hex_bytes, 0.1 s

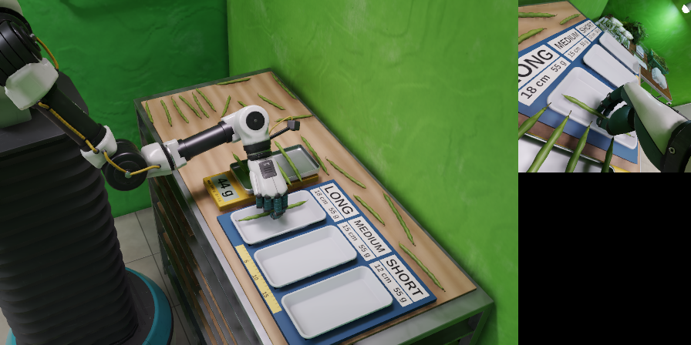R 38 927 953, 0 100 0, 39 0 -92, 7, tips 15 35 125, 24 57 126, 6 58 125, -10 41 63, -21 40 57. Base. Camera 966, 0 65 76, 100 0 0

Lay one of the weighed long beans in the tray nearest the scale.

800800800800800800E2E8017E380280181C80280081A802800800800800800800800800800
